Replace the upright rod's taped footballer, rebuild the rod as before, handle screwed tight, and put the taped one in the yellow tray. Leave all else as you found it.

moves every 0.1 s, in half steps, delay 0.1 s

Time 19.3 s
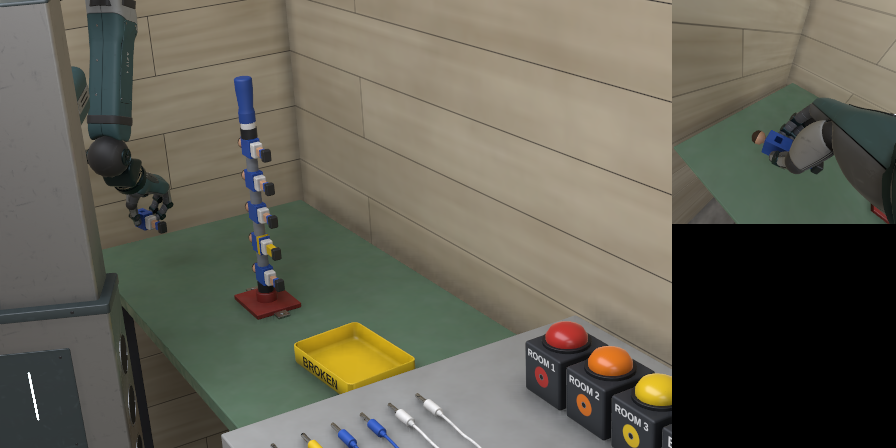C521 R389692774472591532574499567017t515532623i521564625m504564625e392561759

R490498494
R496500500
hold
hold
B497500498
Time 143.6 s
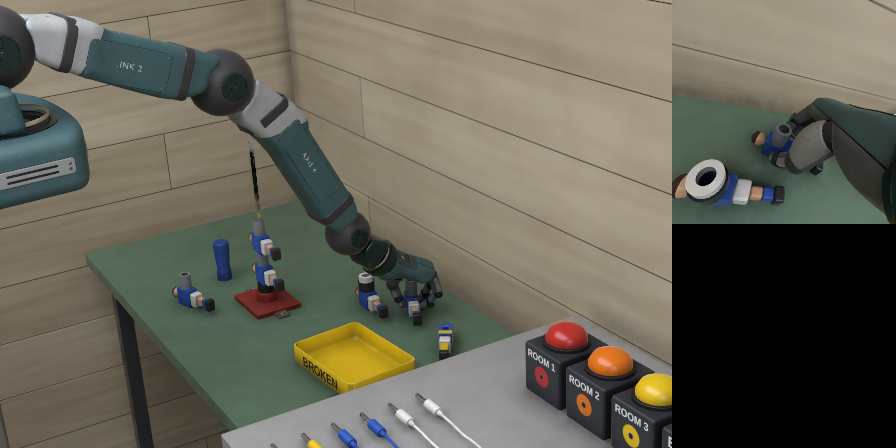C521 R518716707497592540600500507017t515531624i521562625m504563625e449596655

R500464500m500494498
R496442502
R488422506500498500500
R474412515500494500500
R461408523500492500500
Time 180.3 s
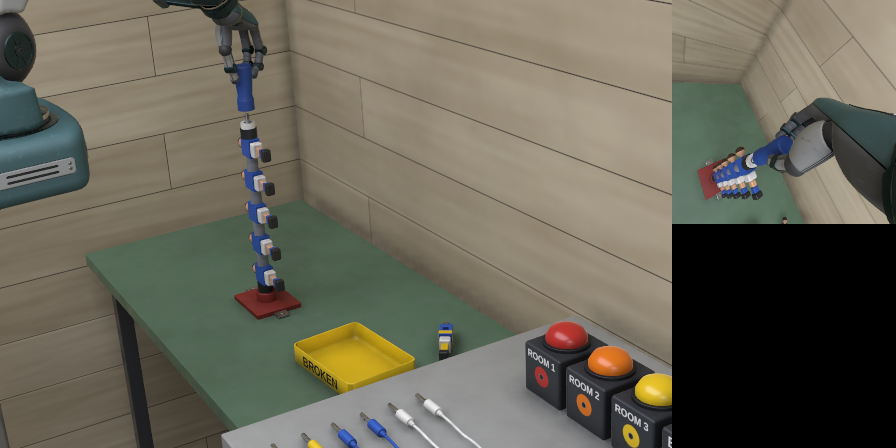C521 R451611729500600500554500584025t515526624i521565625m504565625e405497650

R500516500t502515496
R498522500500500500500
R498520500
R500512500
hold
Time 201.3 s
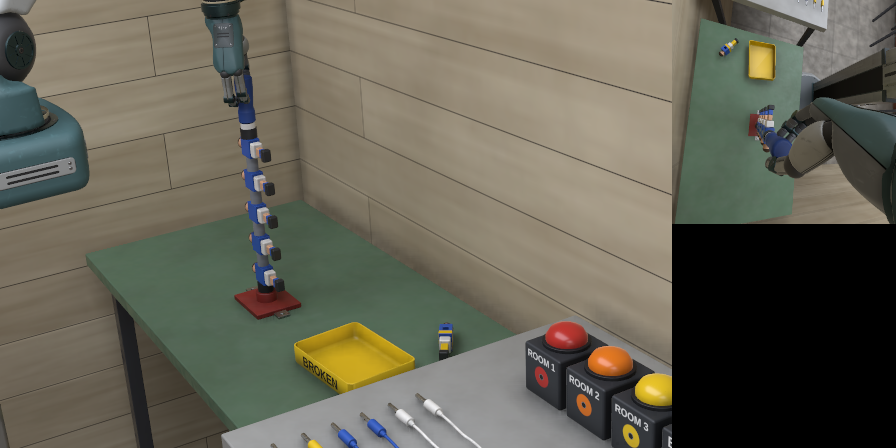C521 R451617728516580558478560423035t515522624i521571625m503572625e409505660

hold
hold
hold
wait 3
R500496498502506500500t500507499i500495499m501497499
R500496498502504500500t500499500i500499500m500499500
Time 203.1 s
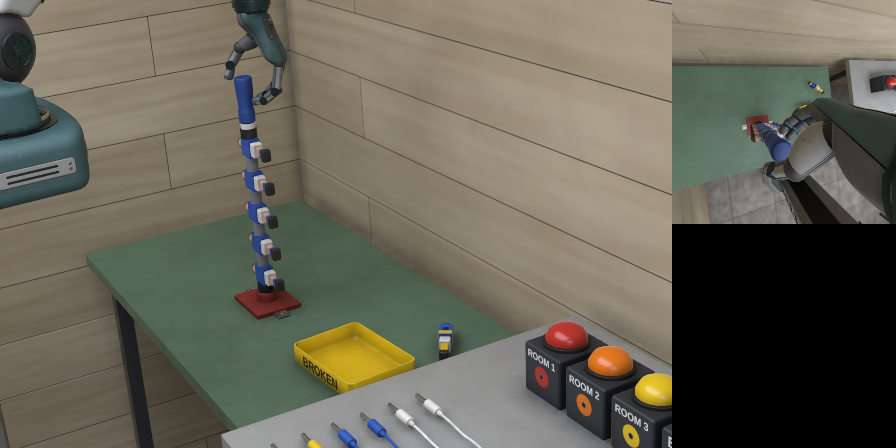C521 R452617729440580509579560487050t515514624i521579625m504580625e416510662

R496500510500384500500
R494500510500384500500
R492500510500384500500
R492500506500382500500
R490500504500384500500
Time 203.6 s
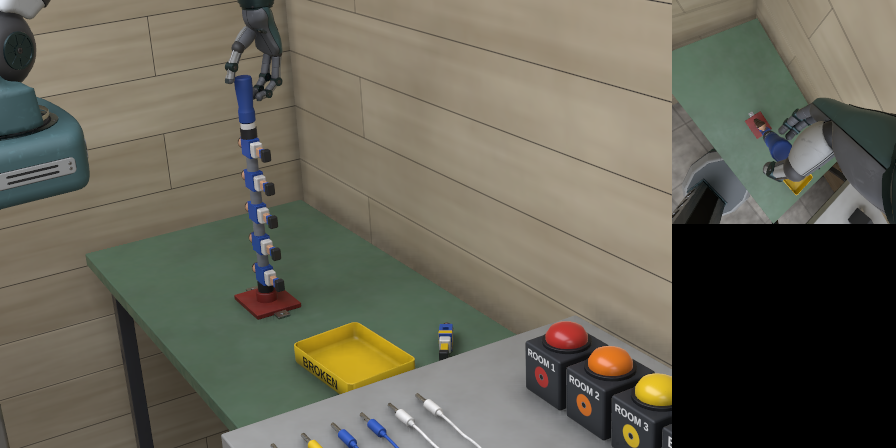C521 R451617729465580451546560565050t515514624i521579625m504580625e417516668

R488500502500384500500
R488500500500384500500
R488500496500384500500
R490498494500384500500
R492498492500384500500
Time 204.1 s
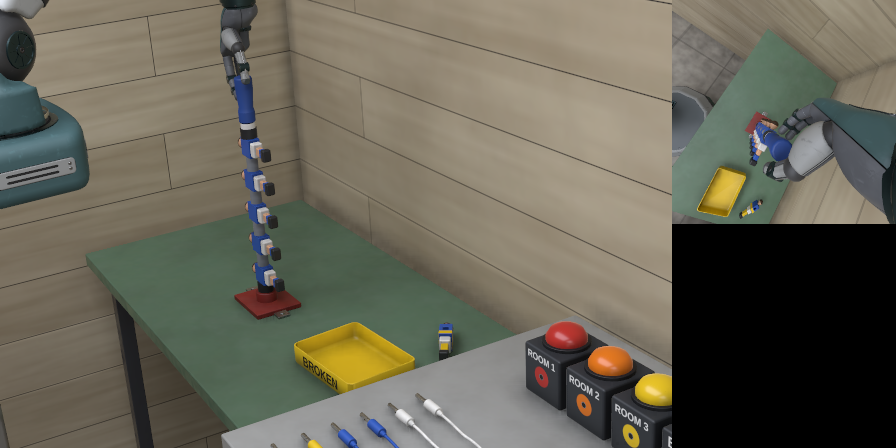C521 R450617729528580447462560570050t515514624i521579625m504580625e412515670

R494500490500384500500
R494500488500384500500
R496498490500384500500
R500500488500384500500
R504500488500384500500
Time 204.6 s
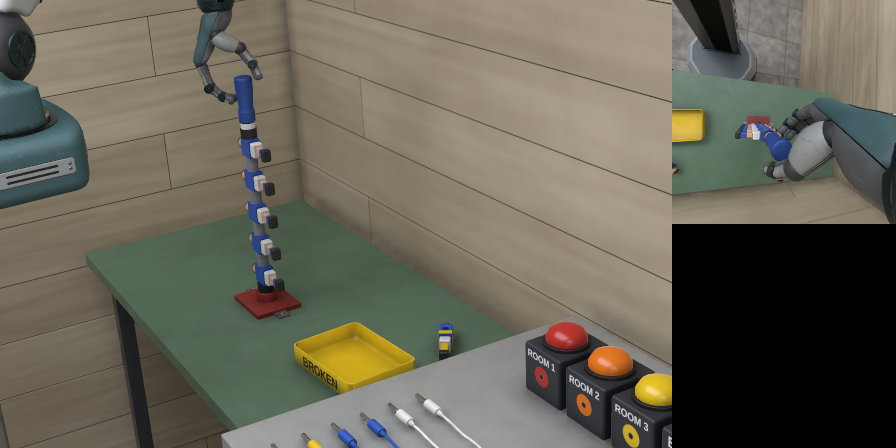C521 R450617728560580502420560498050t515514624i521579625m504580625e408509666

R506500488498388500500
R506500490498400500500
R504500494500420500500
R502500498500456500500
R502498500500486500500
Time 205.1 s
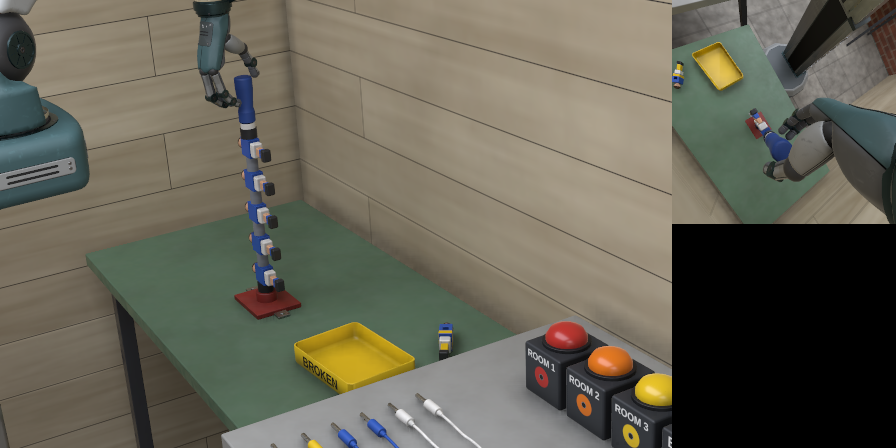C521 R451617728541580544446560441050t515514624i521579625m504580625e408505661

hold
R500500500
hold
hold
R500502500
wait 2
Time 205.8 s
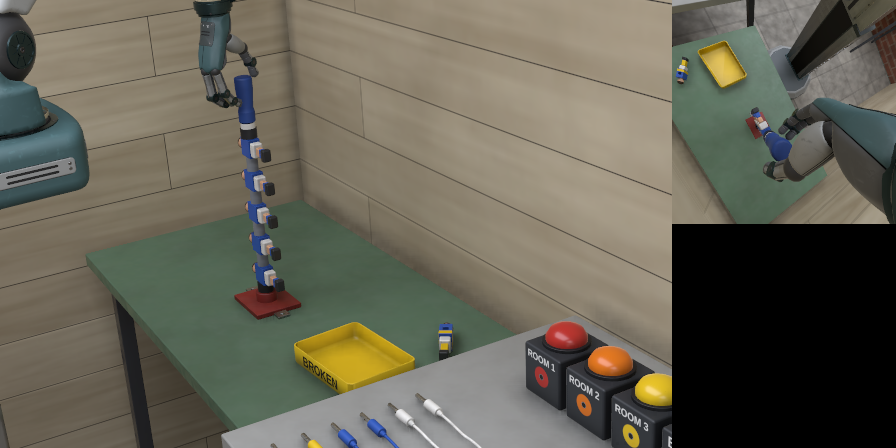C521 R451617728540580545447560441050t515514624i521579625m504580625e408505662

hold
R500500500500494500500t500512500i500488500m500488500
R500500500500496500500
R498500502500526500500t500512500i500488500m500487500
R496500504500560500500t501500500i500499500m500496500
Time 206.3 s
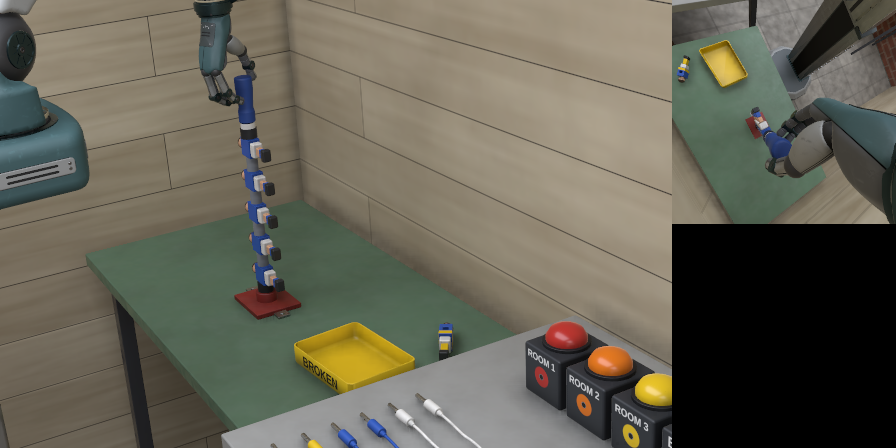C521 R450617728543580542443560444037t514520625i522571626m504572626e408506662

R496500508500590500500t502506499i499496499m500497499
R496500512500608500500t502513497i499493497m500496497
R498500514502616500500t502517496i499489497m500494497
R500500512502616498500
R502500512502616500500t502516497i499488498m501492498
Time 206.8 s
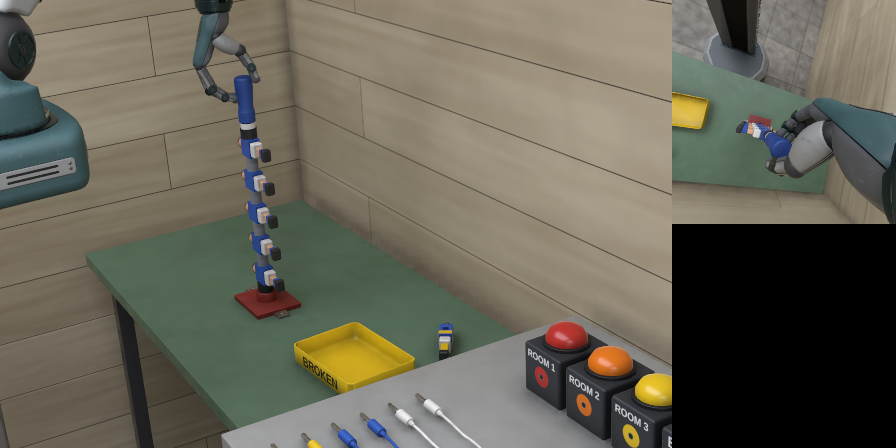C521 R450617728559580487422560516035t515522624i521571625m503572626e409511667

R504500512500616500500
R508500510500616500500t501516497
R510500508502616500500
R510500504502618498500
R512500502500616500500
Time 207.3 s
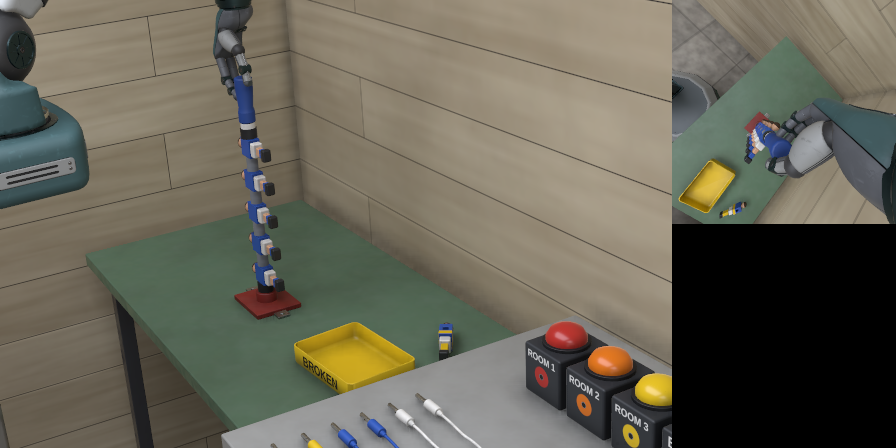C521 R450617729515580442480560578035t514521624i521571626m504572626e413516670

R512500500500616500500
R512500498500616500500
R512500494500616500500
R510500492500618500500
R508500490498618502500
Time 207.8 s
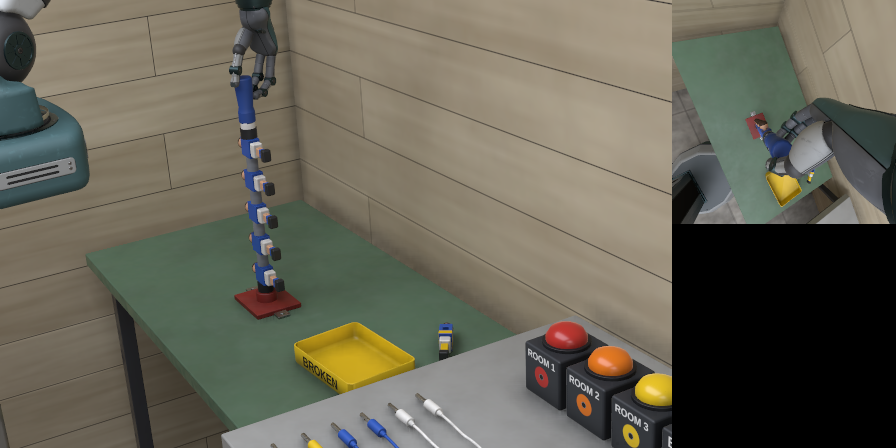C521 R451618729455580461561559553035t514521624i521570626m504572626e417515667

R506500488498616502500
R504500488498616502500
R500500488498616500500
R498500488500616500500
R494500488500616500500
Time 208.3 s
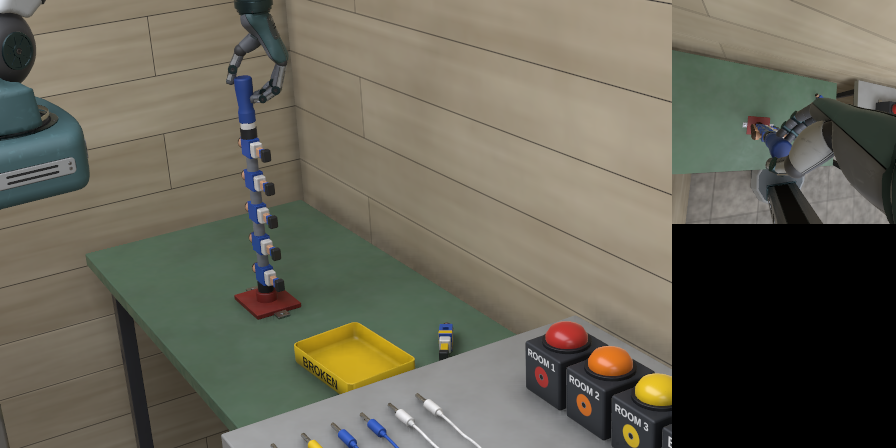C521 R452618728445580524574560470035t514521624i521570626m504571626e415509661

R492500490498616502500
R490500492498616502500
R488500494498618500500
R488500496500614500500
R490500500500600500500
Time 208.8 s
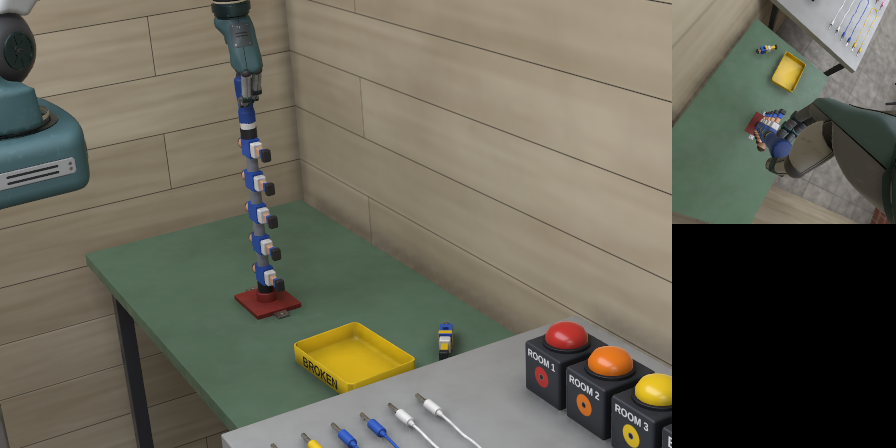C521 R451618728496580560506560420035t514521624i521570626m504572626e410505659

R492500500500578500500
R494500502500544500500t503517496i499490497
R498500502500516500500
hold
R500500500t502514497i499491498m500494498
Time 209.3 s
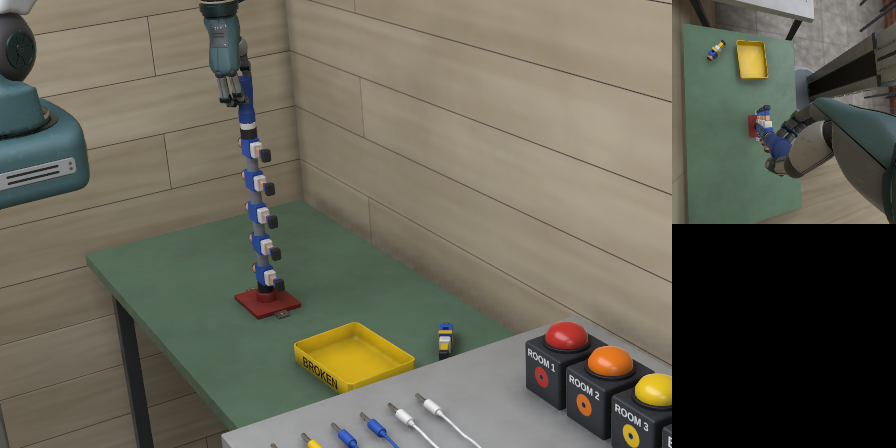C521 R451618728518581557476559423035t515521624i521571625m504571626e409505660

Rt501510498i499493499m500495499
R500500500502504498500t500503500i500498500m500498500
Rt500499500i500501500m500501500
R502500500502474500500t500497500i500503500m500504500
R508500500500438500500t500496500i500505500m500506500
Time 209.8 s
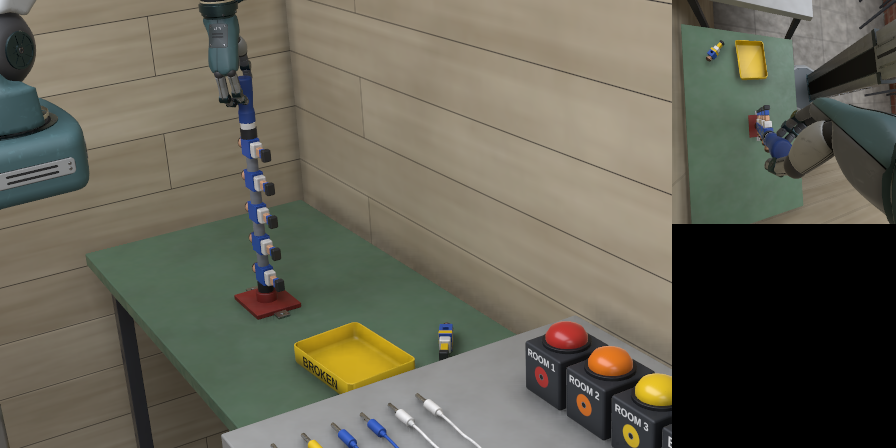C521 R451618728514580558481560422039t515519624i522573625m504573626e409505660

R510500500500410500500t500493500i500508500m500508500
R510500502500392500500t500496500i500506500m500505500
R512500506502386500500i500503500
R510500508502384500500
R508500510500384500500
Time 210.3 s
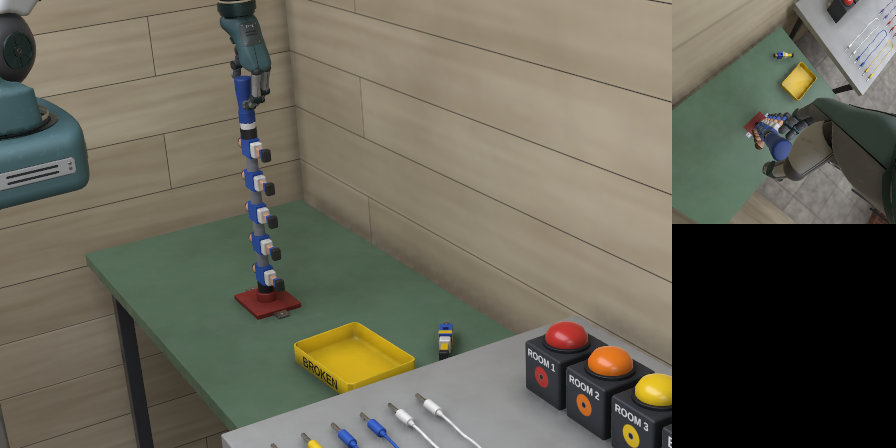C521 R452618728459580544554560441051t515514624i522580626m504580626e414507660

R504500510500384500500
R502500512502382500500
R500500510500382500500
R496500510500384500500
R494498510500384500500
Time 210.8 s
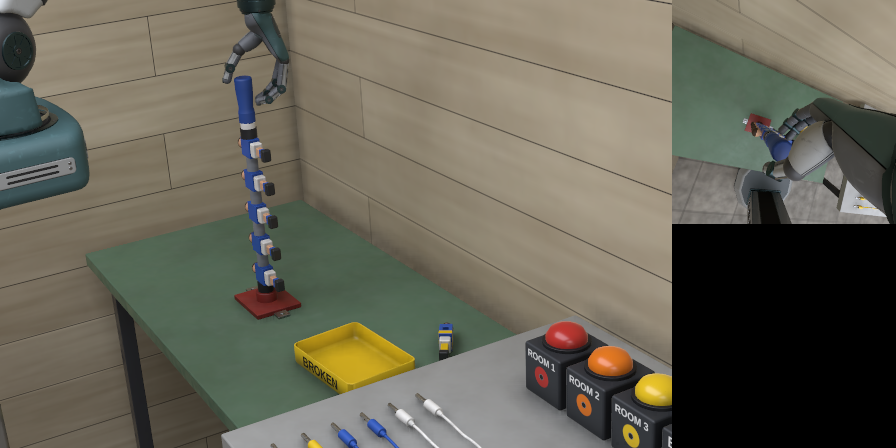C521 R451618729442580483576561522051t515514624i522580626m504580626e417513665

R492500510502384500500
R490500506500384500500
R490500504500384500500
R490500502500382500500
R488500500500384500500
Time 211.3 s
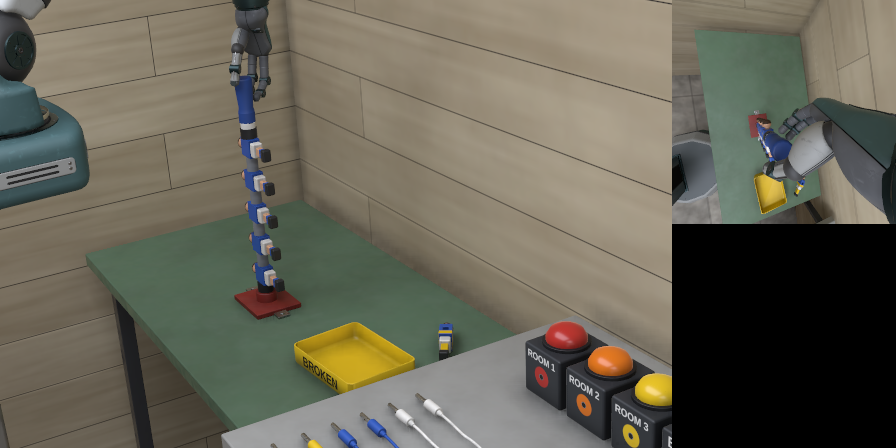C521 R451618729490580441514560579051t515514624i522580626m504580626e415517670

R488500498500384500500
R490498494500382500500
R490498492500384500500
R492500490500384500500
R494500488500384500500
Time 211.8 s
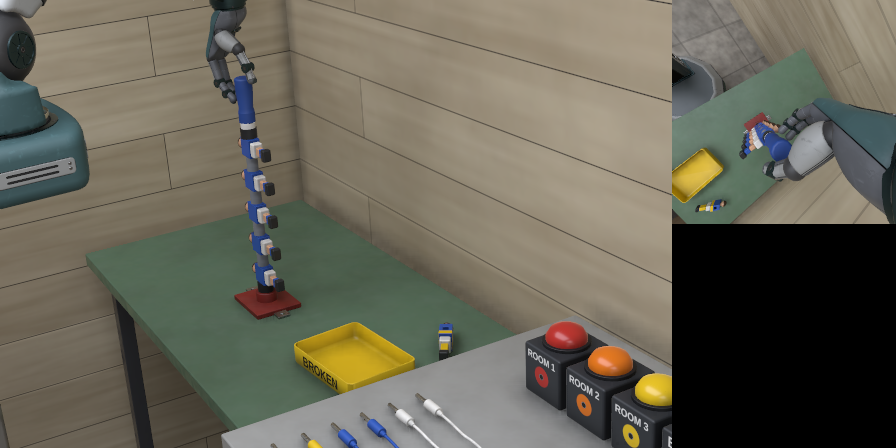C521 R450618728548580464436560548051t515514624i522580626m504580626e410513669

R498498488500384500500
R500500488500384500500
R504500488500384500500
R506500490498386500500
R506500490498400500500
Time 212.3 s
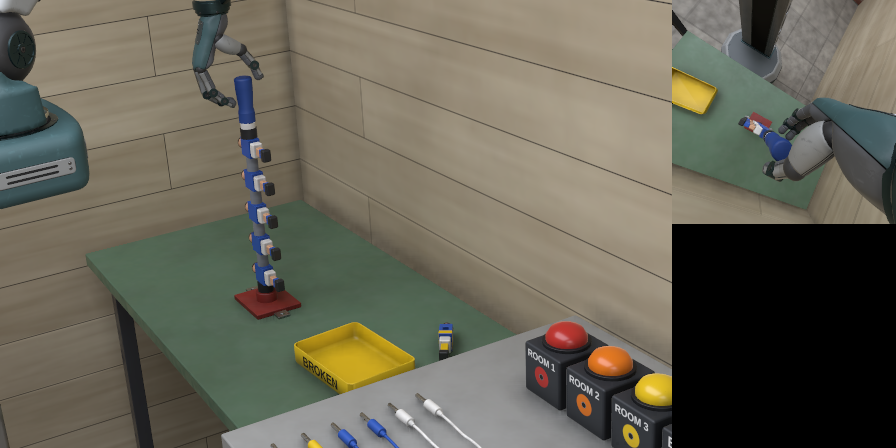C521 R450618728554580527429560465051t515514624i522580626m504580626e408507664

R506500494500422500500
R502500498500456500500
R500500500500484500500
R500500500
hold
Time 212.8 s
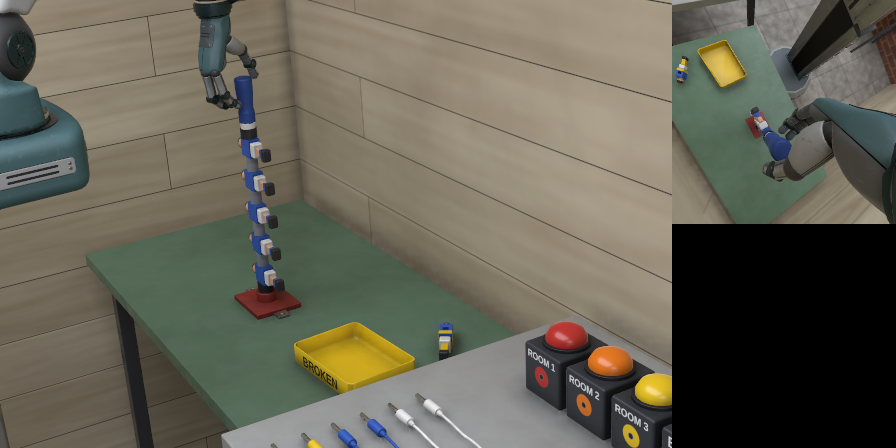C521 R451618728540580545447560441051t515514624i522580626m504580626e408505662

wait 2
R500500500500496500500t500513500i499488500m500487500
hold
R500500500500524500500t500512500i500487500m500487499
R496500504500556500500t500501500i500498500m501498499
R496500508500584500500t502508498i500495498m501496498
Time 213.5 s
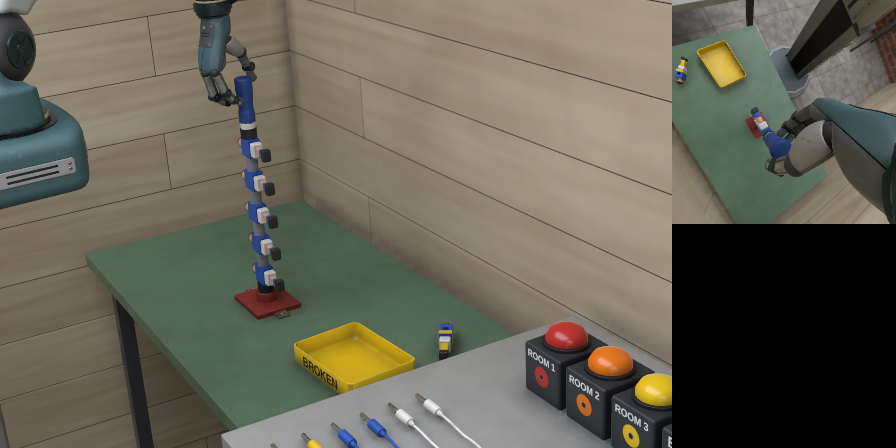C521 R450618728545580540440560447036t514520625i521571626m503571627e408506663

R496500510500602500500t503515496i499492497m501495497
R498500510500608500500t503517496i499489497m500493498
R500500510502610500500
R502498510502610498500
R504500510502608500500
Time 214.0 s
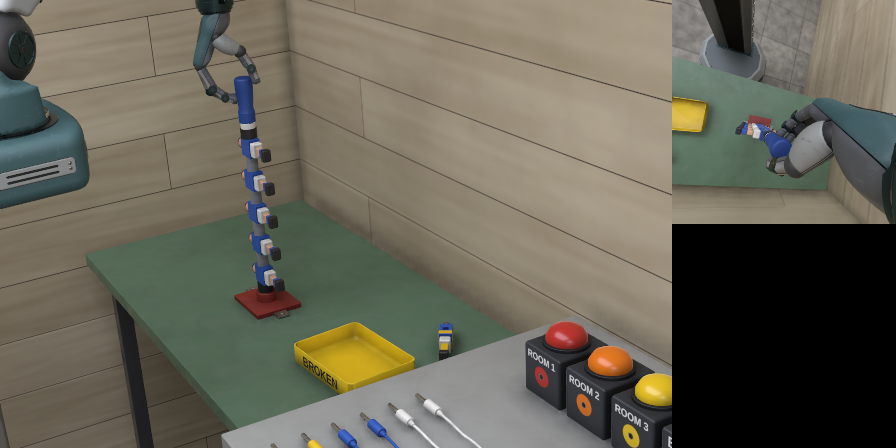C521 R450618728558580485422560519035t515522624i521571625m503572626e409512668

R506500508500608500500
R508500508500608500500
R508500506502610500500
R510498504502610498500
R510500502500608500500
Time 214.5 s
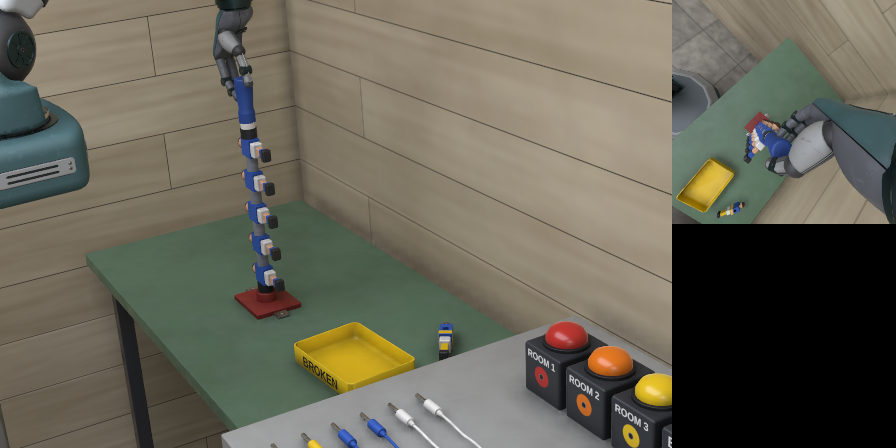C521 R451618729523580444469560574035t515521624i521571625m503571626e413516670

R510500500500608500500
R510500498500610500500
R510500496500608500500
R510500494498608502500
R508498492498610502500
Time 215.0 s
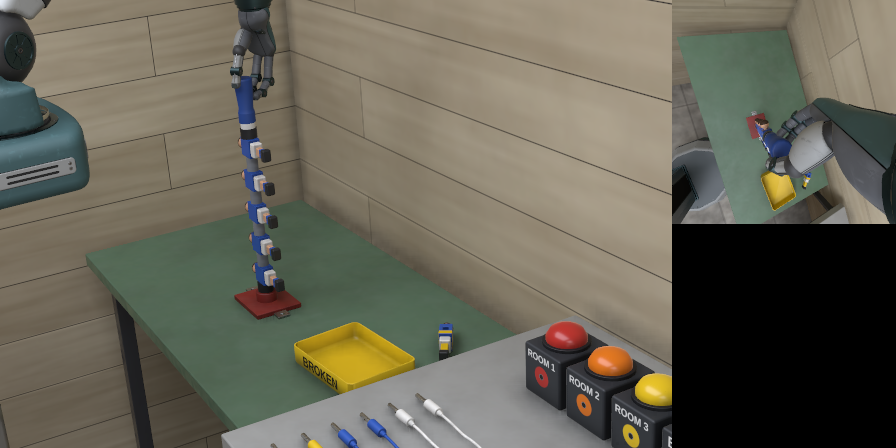C521 R451618729460580456555560559035t515521624i521571625m503571626e417515667

R506498490498610500500
R504500490500608500500
R502500490500608500500
R500500490498608502500
R498500490498610502500
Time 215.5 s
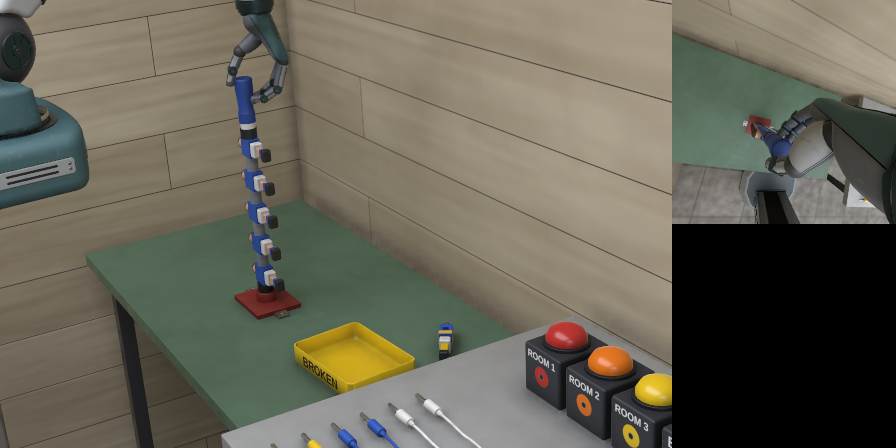C521 R451618728442580513578560484035t515521624i521571625m503571626e416509662

R496500492498610502500
R494500492498608500500
R492498494500606500500
R492500496500592500500
R494500498500574500500
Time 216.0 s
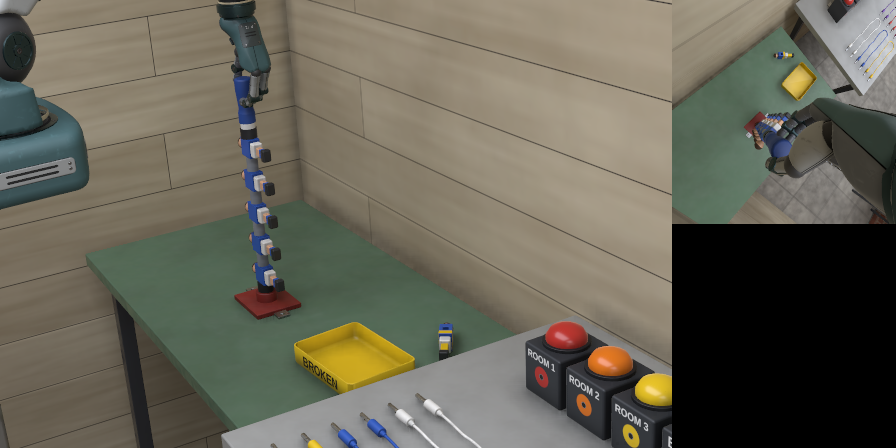C521 R451618728480580557527560425035t514521624i521571625m503571626e411505659

R496500498500542500500
R498500500500514500500t508516497m501492497
hold
Rt510516497
R502500500500502500500t508512498i498492498m501494498
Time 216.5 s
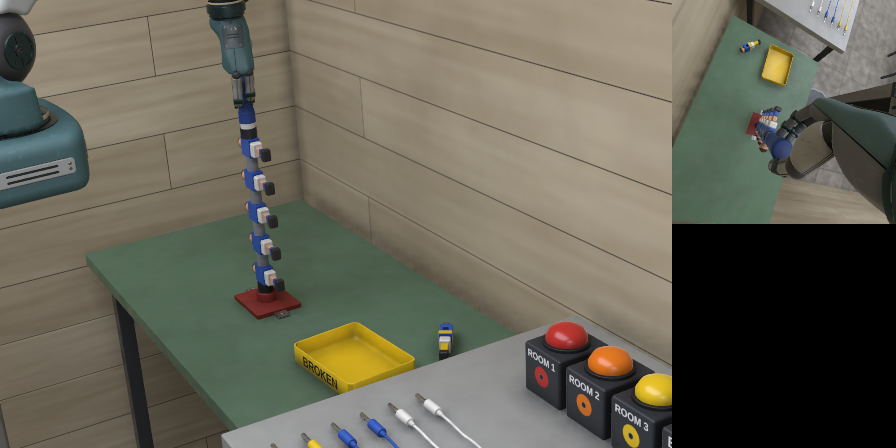C521 R451618728495580560507560420034t511522624i522571625m504571626e411505660

R500498500500506500500t502504500i499497500m500498500
Rt500499500i500501500m500501500
R504498500500480500500t500497500i500503500m500503500
R506500502500446500500t500495500i500505500m500506500
R508502504500420500500t503492500i499508500m500508500
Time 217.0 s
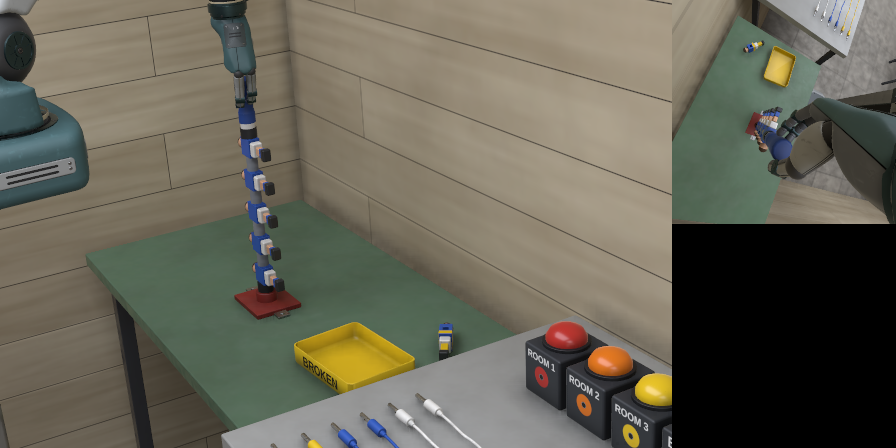C521 R451618728484580558520560423041t510519624i522574626m504575626e411505660

R510502506500404500500t504495500i499506500m500505500
R508500506502398500500i499503499
R506502508502396500500i499500500
R504500510500396500500t501500500
R502500512500396500500
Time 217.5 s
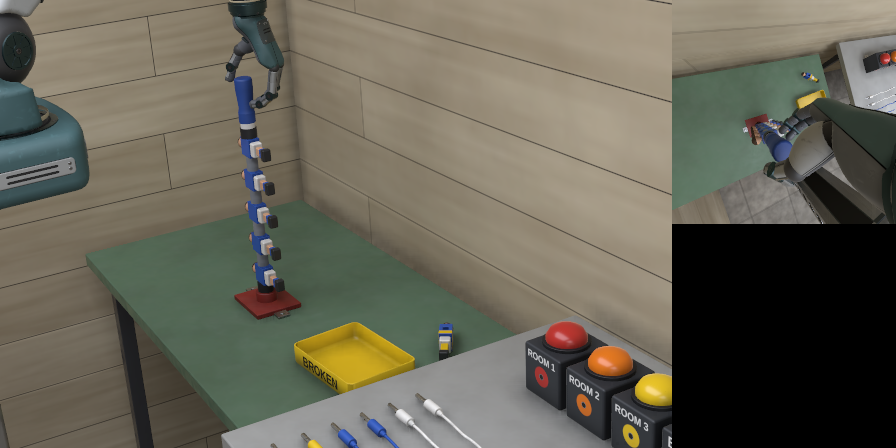C521 R452618729443580521575560472051t514514624i521580625m504579626e416510662

R500502512500396500500
R496502510500396500500
R494500508500396500500
R492500508502396500500
R492502506502396500500
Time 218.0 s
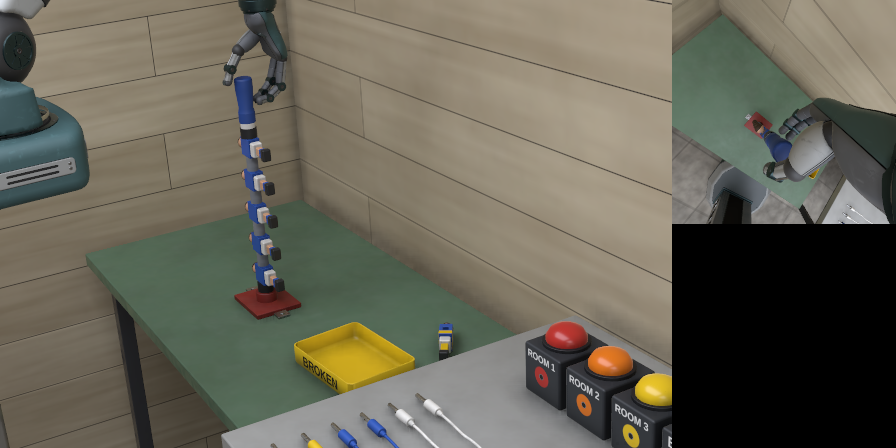C521 R451618729451580464564560547051t514514624i521579626m504579626e417515667

R492502504500400500500
R492500502500412500500
R492500500500430500500
R496500500500460500500
R498500500500486500500
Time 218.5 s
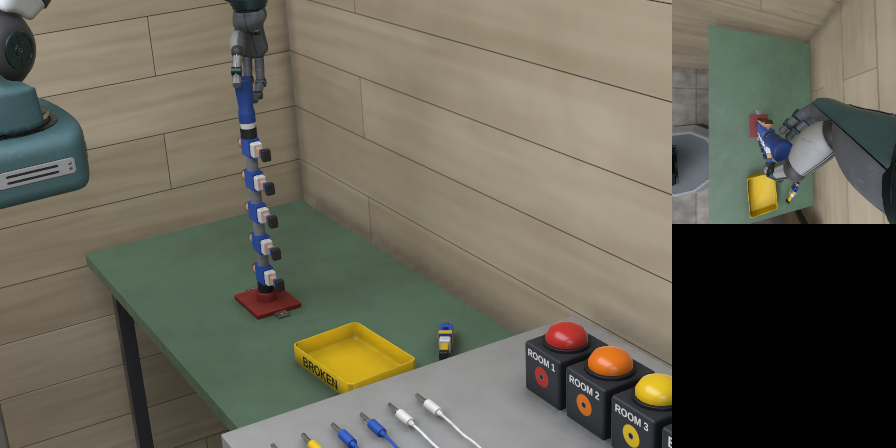C521 R450619729487580441518560578051t514514624i521579626m504579626e416517670

hold
hold
Rt501512501i500488500m501487500
hold
Rt501512500i500487500m500487500
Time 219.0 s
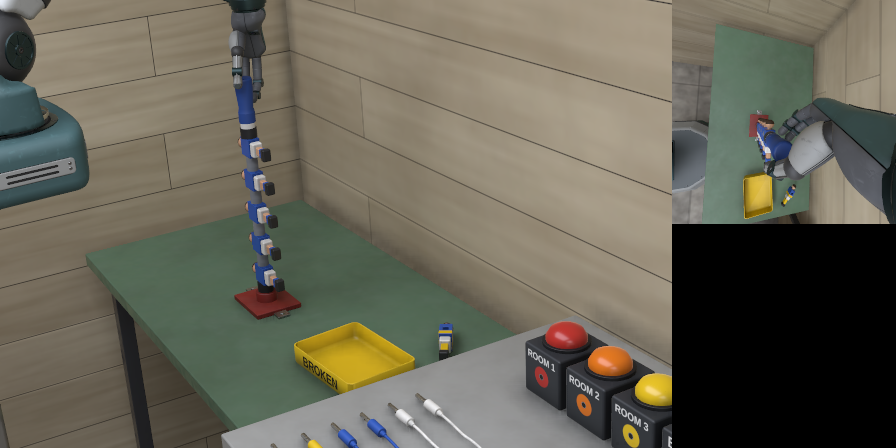C521 R450619729487580441517560578038t515519625i521572626m504573627e415517670

Rt501507498i500495499m500495498
Rt502525492i500485495m500490495
Rt504541484i499476490m501485493
Rt505544481i499472489m501482493
Rt505542482
R502500502498510502500t504541483
